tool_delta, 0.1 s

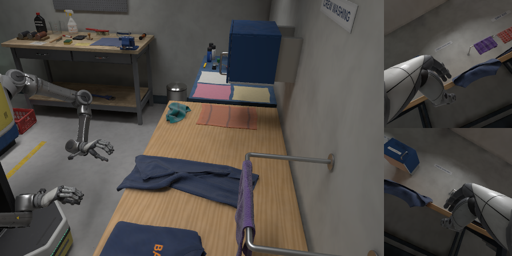R -506 968 998, 88 46 7, 47 -88 -7, 29, tips 15 28 134, 25 73 135, 7 73 135, -11 74 132. L -455 967 1330, 83 46 -33, -47 88 7, 44, tips 14 -21 134, 25 -81 135, 7 -81 135, -11 -82 131. Base. Camera 1749, 0 51 86, 100 -1 0

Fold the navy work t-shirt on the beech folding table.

R515504511495498500519t498489500i500511500m500511500r500511500 L501495510505498501519t498511500i500489500m500489500r500489500 B500500500
